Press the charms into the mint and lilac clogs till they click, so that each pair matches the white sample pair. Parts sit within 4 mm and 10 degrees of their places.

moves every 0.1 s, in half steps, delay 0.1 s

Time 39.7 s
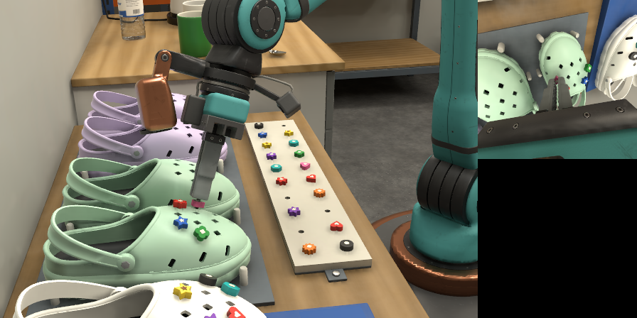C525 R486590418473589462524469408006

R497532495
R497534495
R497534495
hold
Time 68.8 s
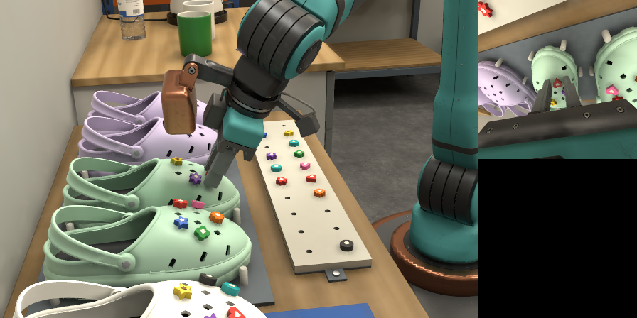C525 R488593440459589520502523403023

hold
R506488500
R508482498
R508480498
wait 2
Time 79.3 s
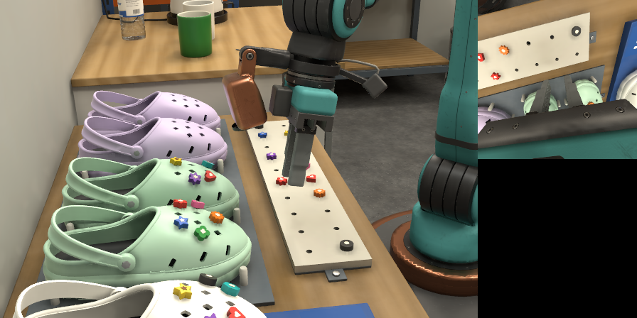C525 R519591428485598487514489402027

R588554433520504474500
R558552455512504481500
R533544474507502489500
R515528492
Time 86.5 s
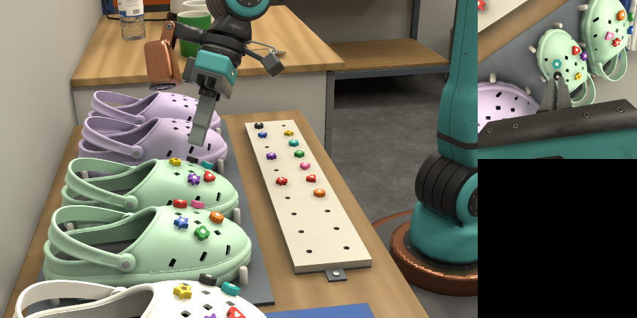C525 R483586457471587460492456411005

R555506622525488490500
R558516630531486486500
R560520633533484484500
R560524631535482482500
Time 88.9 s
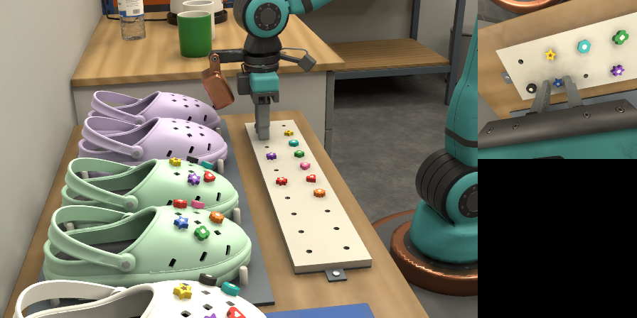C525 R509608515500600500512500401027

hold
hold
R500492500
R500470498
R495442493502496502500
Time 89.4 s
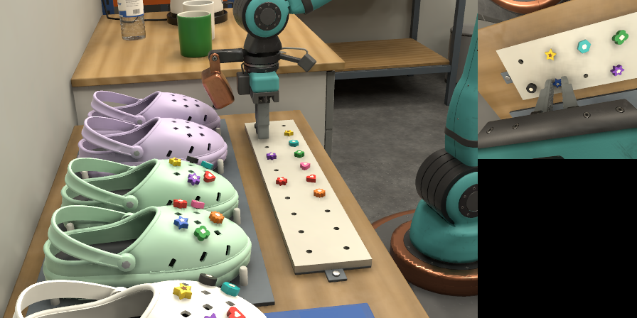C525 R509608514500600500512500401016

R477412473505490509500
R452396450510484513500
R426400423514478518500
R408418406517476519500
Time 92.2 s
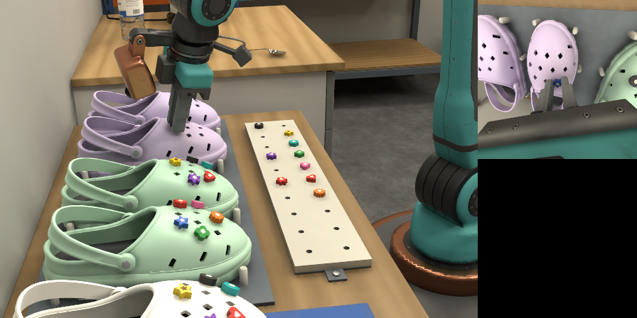C525 R472589482475595518537526411019

R504496502
R504490500
R507482499
R505478498
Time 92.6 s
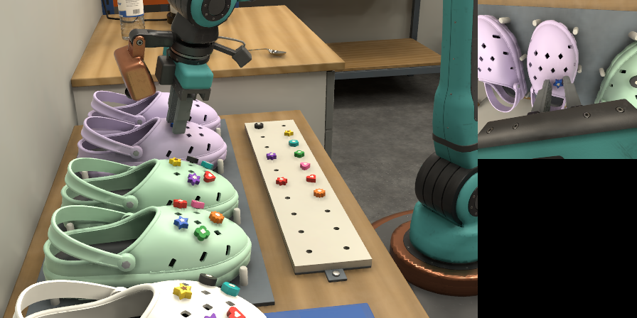C525 R472590482475595518537526411023

hold
R504490500
hold
hold
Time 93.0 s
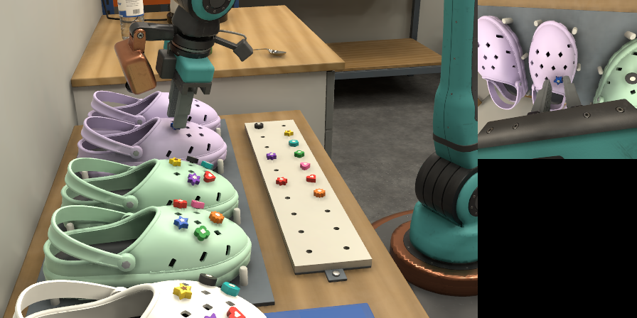C525 R472587481475595518537526411023

hold
R502498501499500502485
hold
hold
R501498503500500500500
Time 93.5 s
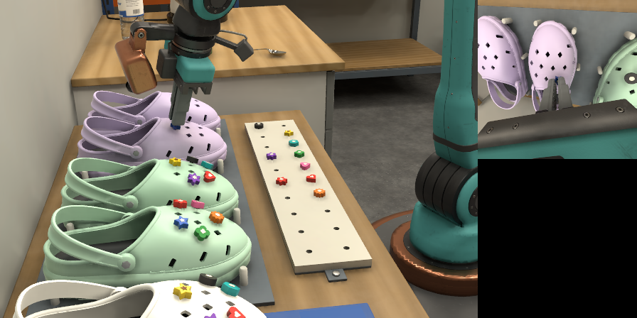C525 R472587481475595518537526411006

hold
R501504503
R499512502
R499526502
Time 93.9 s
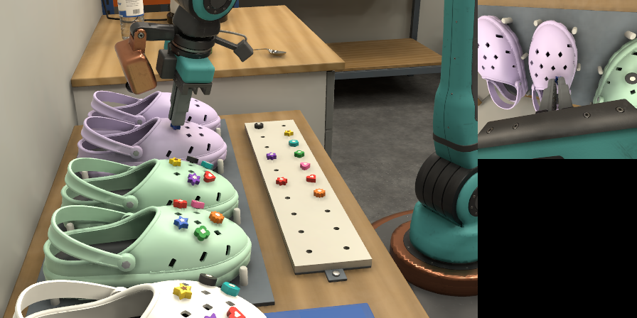C525 R472587482475595518537526411006

R497534503
R497536503
hold
hold
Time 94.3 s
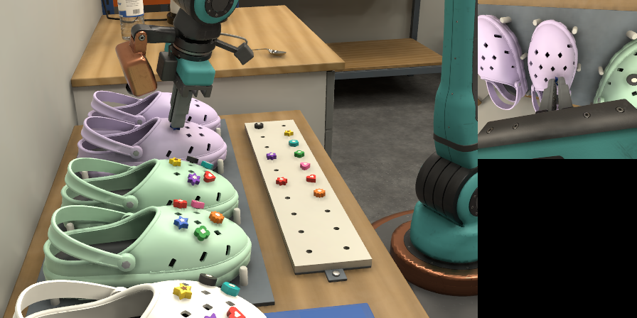C525 R472588482473595518537527411006

R503494499
R513460495500500496521
R547456480496504494500
R587466469490508492500
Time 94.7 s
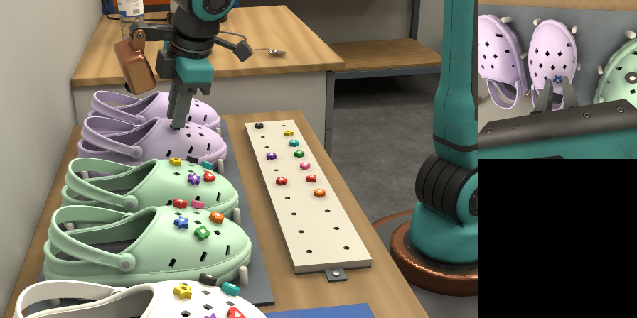C525 R472586481475595518537526411027

R621502457484514487500
R633528452481520482500
R641546448479522477500
R638554450479524476500
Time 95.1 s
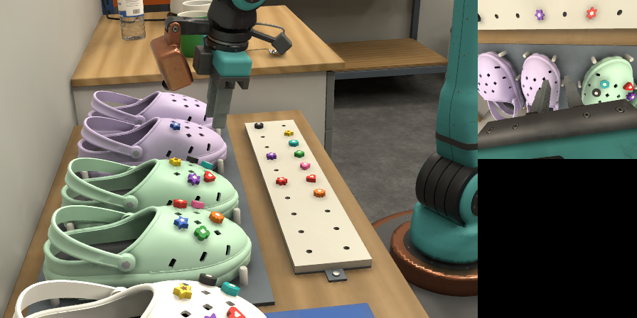C525 R492586474483598512530516406027

R625564455480522477500
R603570464485518479500
R568566475489512485500
R538554486492508490500
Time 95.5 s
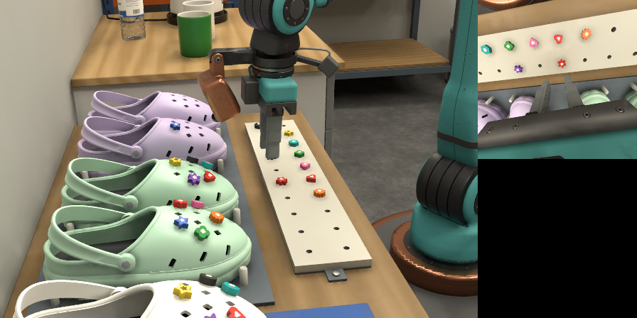C525 R512597466497600502520503402027

R515532495
hold
hold
hold
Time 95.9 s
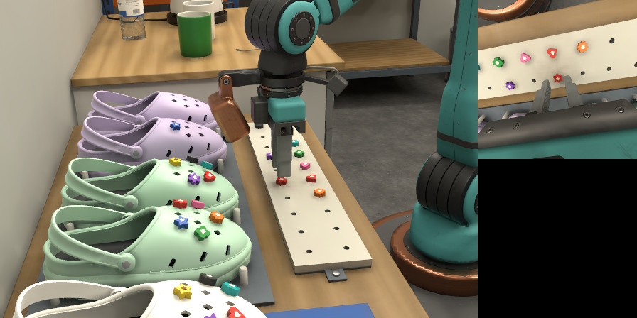C525 R515603465500600500518500402027

R502514500
R502530500
R502532500
R502518500500500500473
R502504500
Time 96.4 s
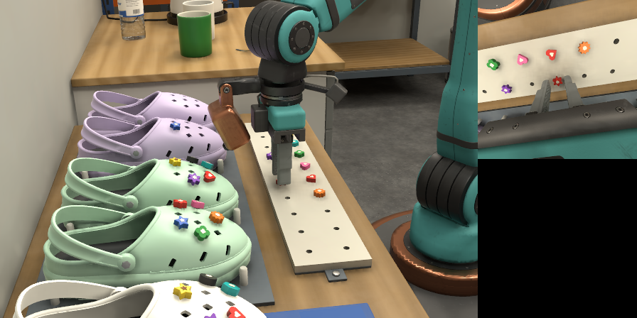C525 R515607465500600500518500402027

hold
hold
R502494500
R502476502500498500500
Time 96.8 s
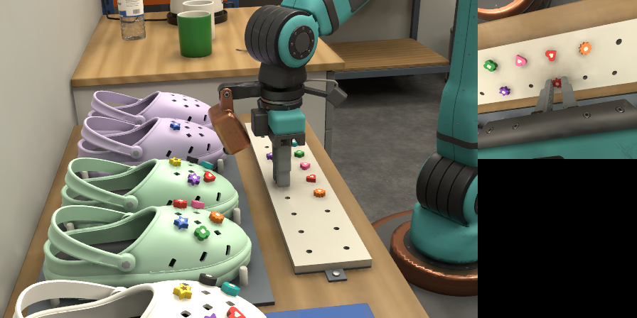C525 R515608465500600500518500402016

R497452506498496502500
R478422518495488505500
R457404535490480508500
R430404555487472512500
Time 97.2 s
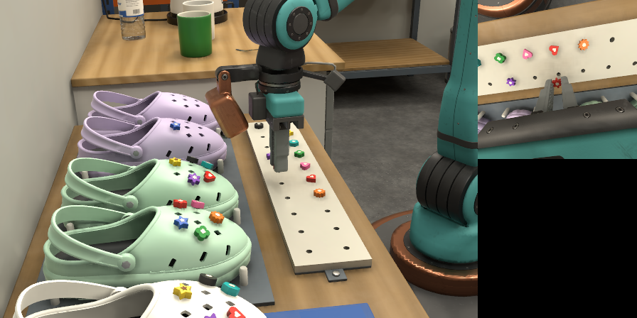C525 R513600466498600498522499402016

R413418570486468515500
R398438579484464518500
R392450581485464520500
R388462584485464520500
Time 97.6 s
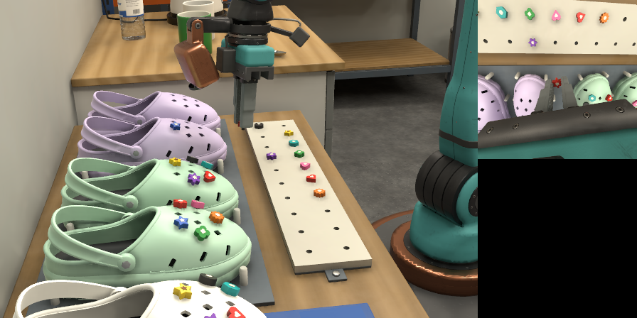C525 R498586477492599488540493409016

R388470581488466521500
R395484575489470519500
R408496560492478516500
R435512540495486511500
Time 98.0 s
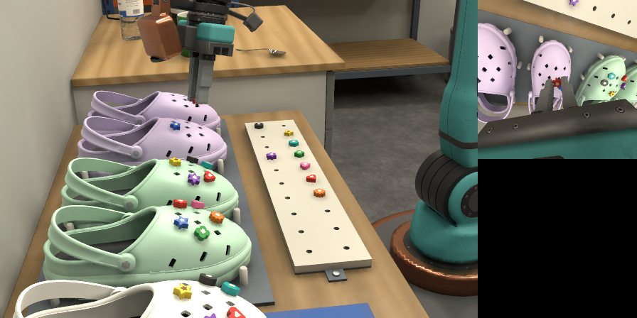C525 R479582491484596478558491419016

R460518520498492506500
R482516506
R493508502500498503500
hold
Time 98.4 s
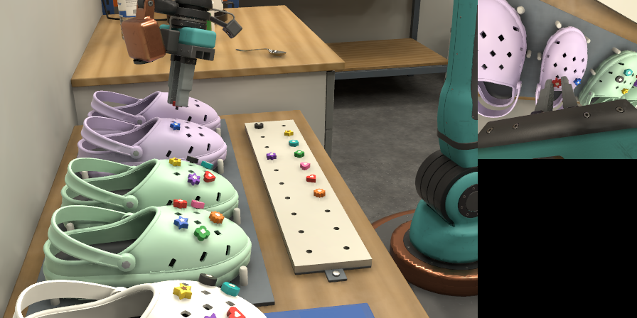C525 R471585494482595476563492423016

hold
hold
R501508496
R499520492
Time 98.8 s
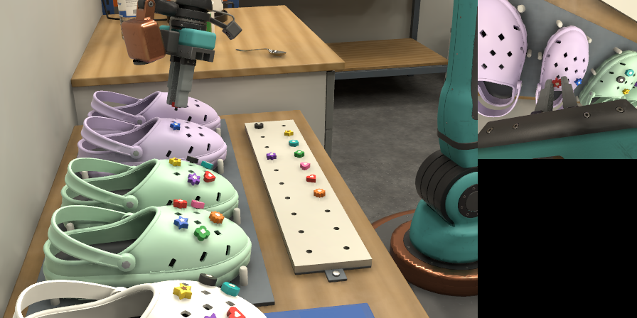C525 R471585495481595476563493423016

R498524490
R497520495
R500510497
hold
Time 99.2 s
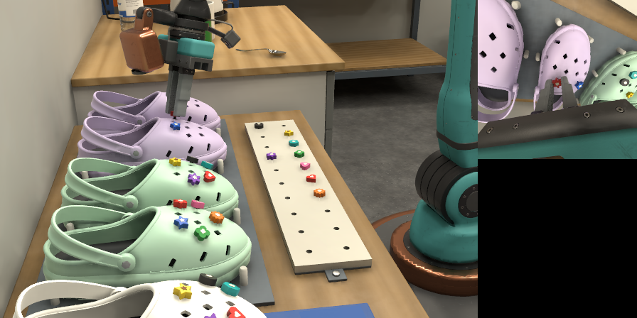C525 R470589493481595476563493423016

hold
hold
R502498501500500500510
R502498501500500500507
hold
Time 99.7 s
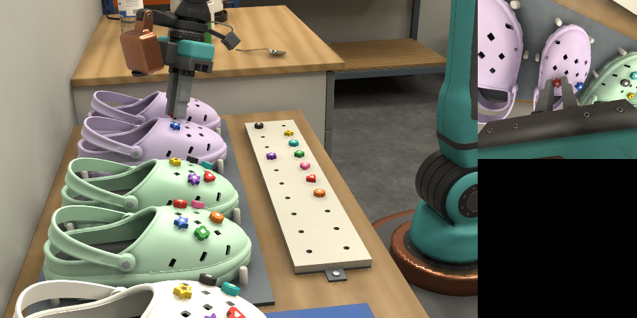C525 R470589493481595476563493423016

hold
hold
R505488504
R506480505
R505480507
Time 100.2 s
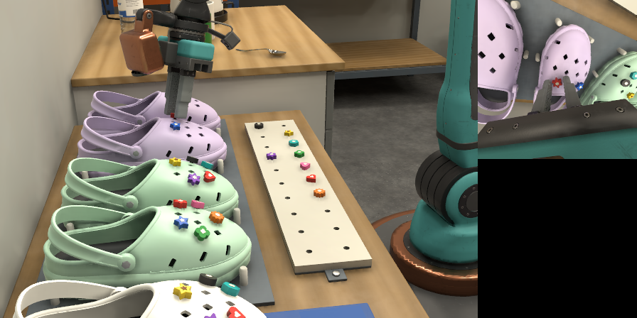C525 R471589493481595476563493423023

hold
hold
hold
hold
R503496500500500500485
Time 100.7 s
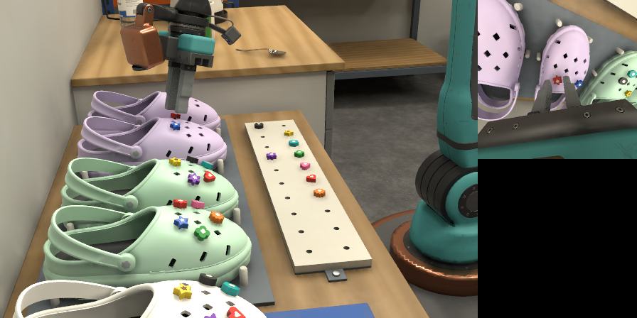C525 R471587494481595476563493423023

hold
hold
hold
R500502500
R500508500
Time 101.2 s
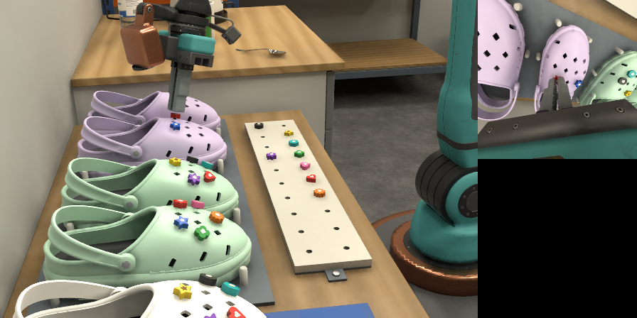C525 R471587494481595476563493423005

R500520497
R498530496
R498534496
R498536496
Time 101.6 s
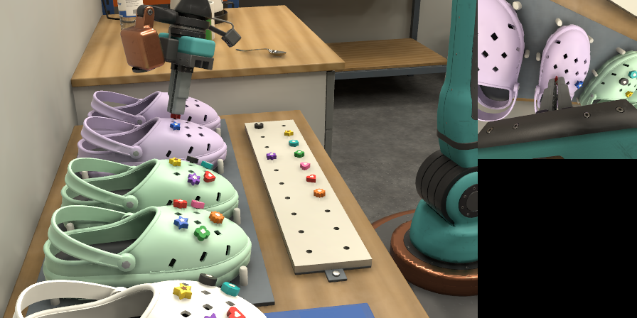C525 R471588493480595476563493423005

hold
hold
R504494501
R512460504503502497500
R545452505504508493500
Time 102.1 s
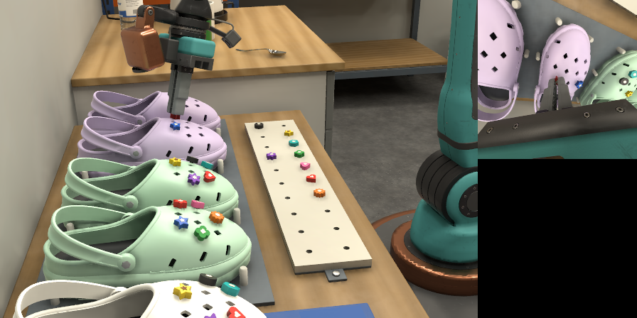C525 R470588493480595475563493423005

R583460503505518491522
R618492499507530485500
R634516495510540480500
R641532494513548477500
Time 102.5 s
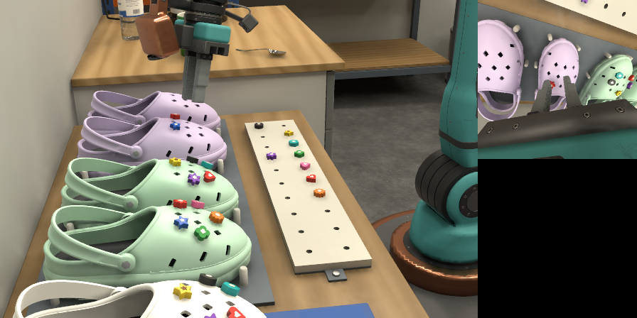C525 R481583494483596479556492417027

R643538493514552476500
R641544492515552478500
R636548492516550480500
R619556493515542484500
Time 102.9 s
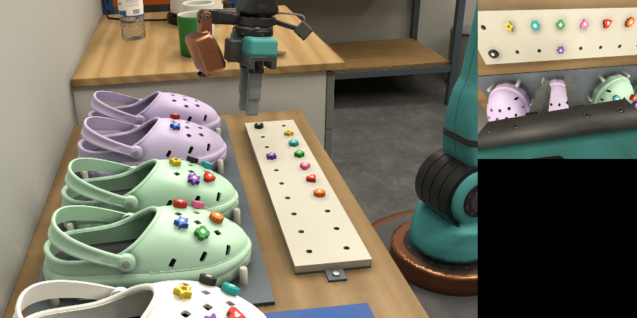C525 R505589492492599490528493404027

R597560494511534486500
R563558497507524491500
R536546497505514494500
R514528499
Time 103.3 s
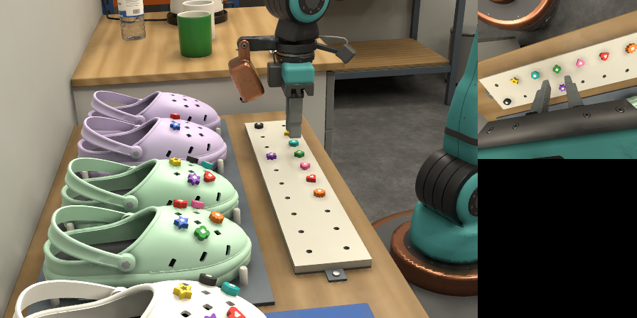C525 R523599491499600499505499400027

hold
hold
hold
R502516500500502500500
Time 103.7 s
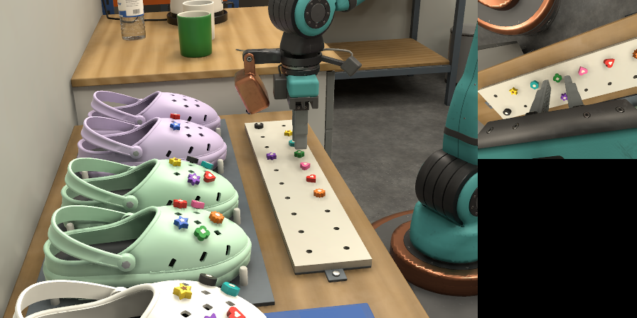C525 R524603491500600500503500400027

R502532500
R502534500
R502518500500502500473
hold
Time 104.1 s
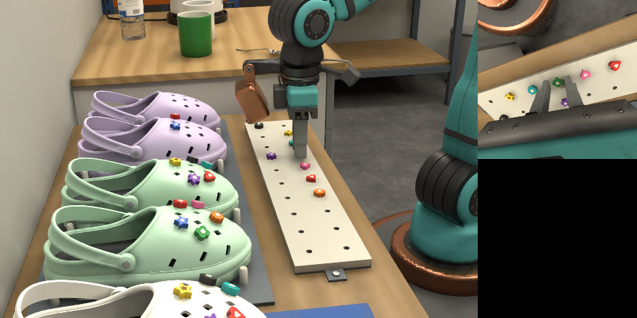C525 R524608491500600500502500400027

R502498500
hold
R500494500
R500474500502498502500
R494448498504498504500
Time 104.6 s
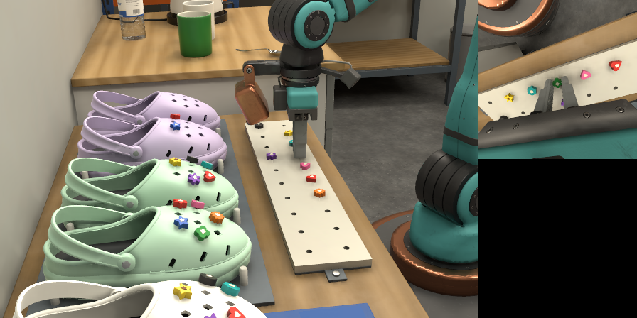C525 R524608491500600500501500400017

R470416490510498512500
R440400479518500520500
R405406466525498531500
R381424456529498535500
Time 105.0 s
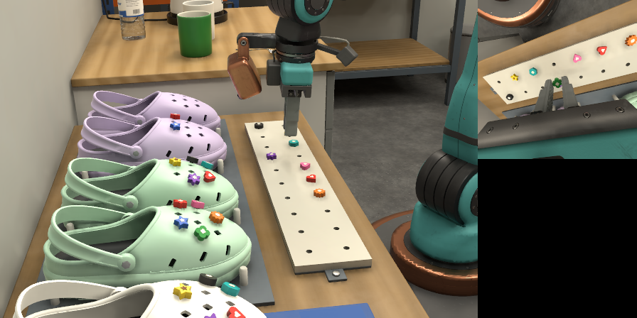C525 R518594489492599507502507400017

R365448452531498539500
R359464452531498539500
R364482459530498534500
R380496468524498528500
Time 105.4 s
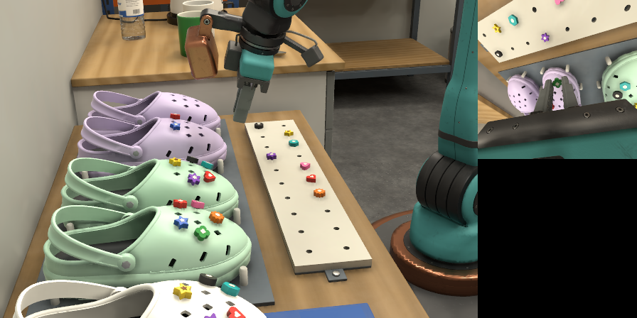C525 R495585481472593524500525403017

R410512485516498520500
R442520497510498512500
R472516505
hold
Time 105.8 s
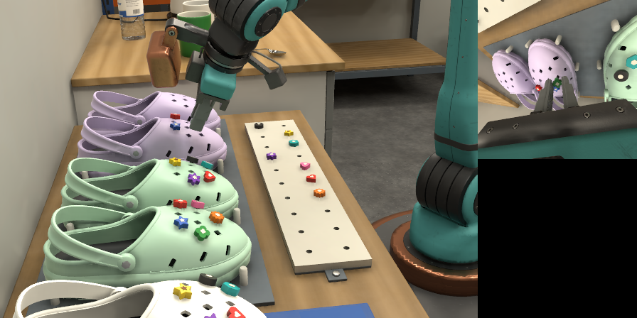C525 R480587478462587533497534406017

R500500502500500502500
hold
hold
R498508504
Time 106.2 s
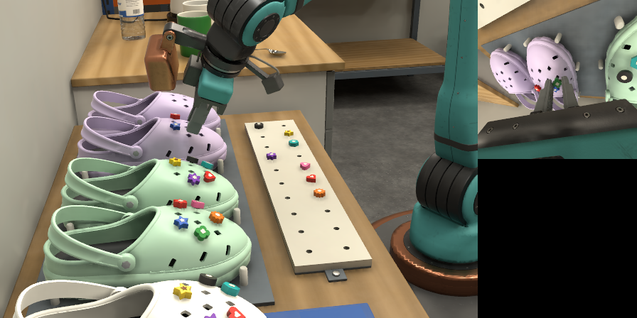C525 R479588478461586533497535406017

R494516508500498500500
R492520510
R492516508
R496508506
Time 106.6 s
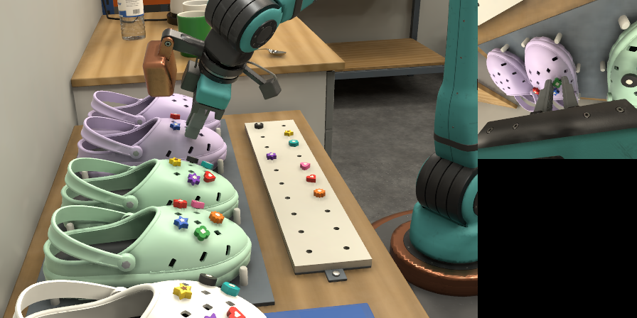C525 R478591479461586533498535406017

hold
hold
R502498502498500500510
R502498502500500500507
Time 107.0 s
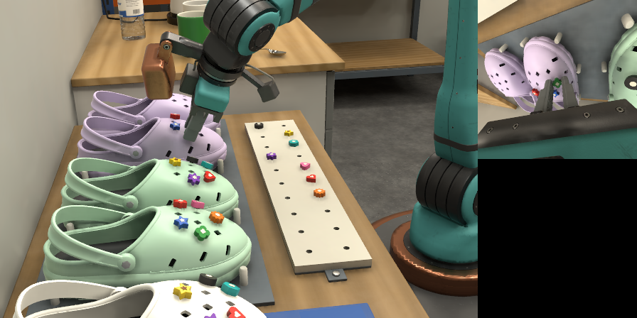C525 R478592479461586533498535406020

hold
R506490498
R508482496
hold
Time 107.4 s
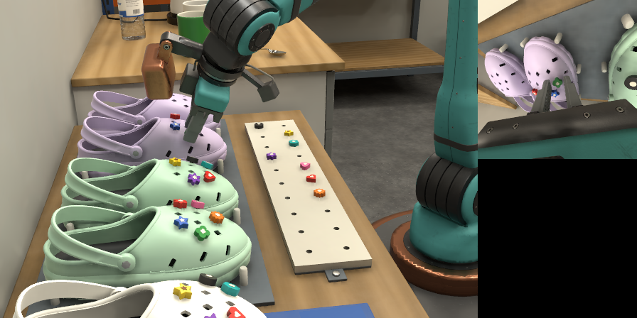C525 R478591479461586533498535406024

R506488500
hold
hold
R502496502498500500484
hold
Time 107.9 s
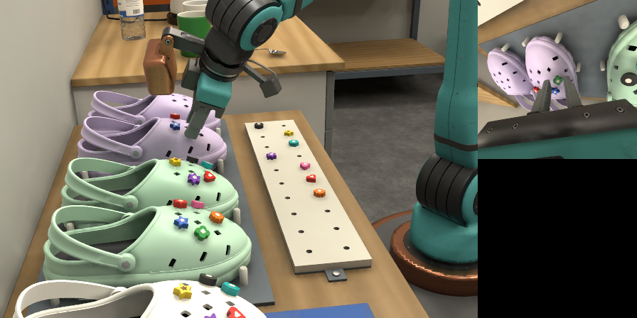C525 R479590479461586533498535406024

hold
hold
R500502500
R500508502
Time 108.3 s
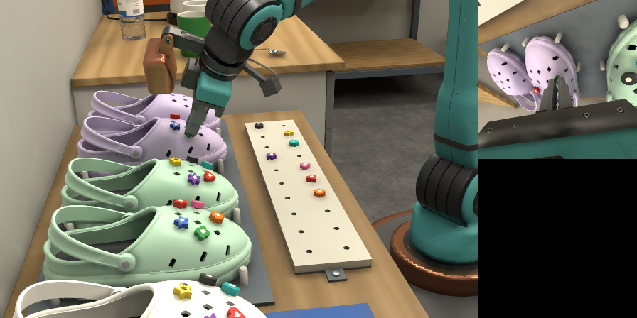C525 R479590479461586532498534406006

R496518504
R496528508
R494532508
hold
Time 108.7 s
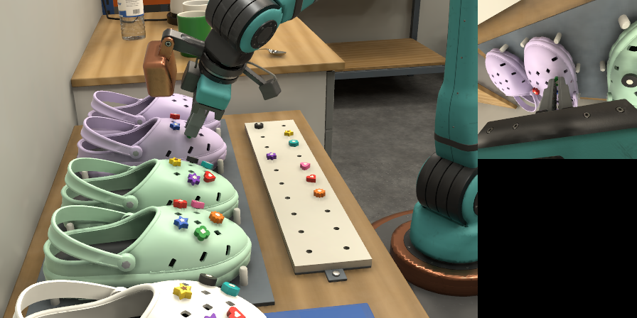C525 R478591479460586532498534406006

R496532506
hold
hold
R504492500
R518460494500500496521
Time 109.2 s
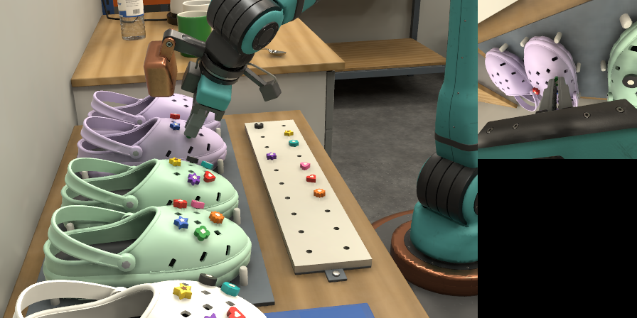C525 R478591479459585532497534406006

R554452493496496490500
R596460494490492482500
R632494500482486470500
R648518501476482460500
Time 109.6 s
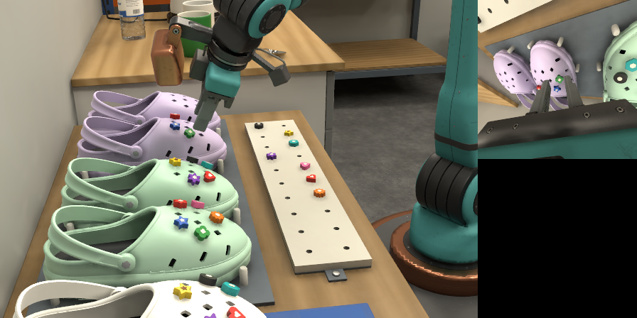C525 R485586478463588530501533406027

R654536503472478455500
R652544504470476453500
R637556505472478458500
R615564503476482465500
